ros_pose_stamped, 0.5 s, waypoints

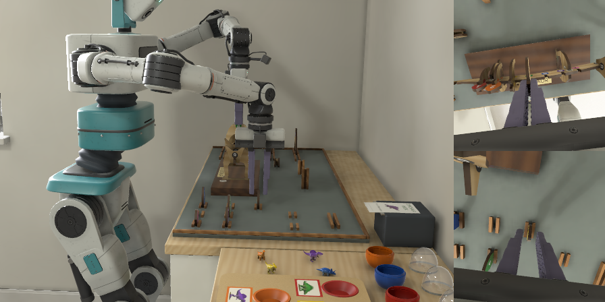R 503 -214 64, 0 -1 -100, 100 7 0, 24. L 413 80 204, 0 0 -100, 7 -100 0, 6. Base. Camera 612 -1636 466, -13 97 -20, 99 14 1
right_pose: {position: {x: 0.5029, y: -0.2144, z: 0.0635}, orientation: {x: 0.682, y: 0.732, z: -0.003, w: 0.001}}
right_gripper: {position: 0.0244}
left_pose: {position: {x: 0.4125, y: 0.0798, z: 0.2044}, orientation: {x: 0.999, y: 0.034, z: 0.000, w: 0.001}}
left_gripper: {position: 0.0056}
base: {forward: 0.0000, left: 0.0000, turn_left: 0.000}

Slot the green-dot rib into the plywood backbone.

right_pose: {position: {x: 0.5029, y: -0.2144, z: 0.0455}, orientation: {x: 0.681, y: 0.732, z: 0.001, w: -0.002}}
left_pose: {position: {x: 0.4125, y: 0.0798, z: 0.1784}, orientation: {x: 0.999, y: 0.037, z: -0.001, w: 0.000}}
left_gripper: {position: 0.0000}
base: {forward: 0.0000, left: 0.0001, turn_left: 0.000}
